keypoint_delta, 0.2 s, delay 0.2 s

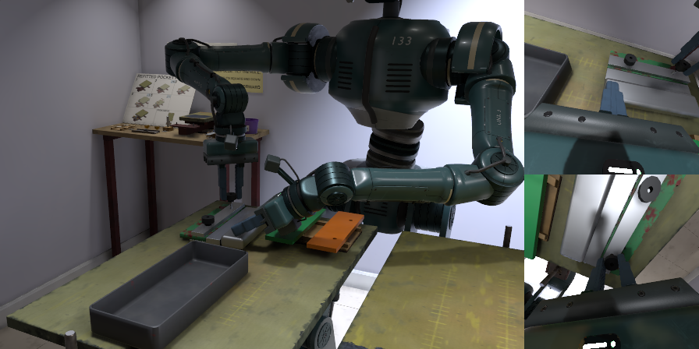R -65 333 1056, 0 100 0, -95 0 -30, 23. L -40 352 895, -80 52 30, 36 2 93, 0. Base. Camera 1271, 0 26 96, 100 -1 0

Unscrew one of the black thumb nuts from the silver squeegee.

R482492479479500484521500515 L500520500508511501508511501 B500500500
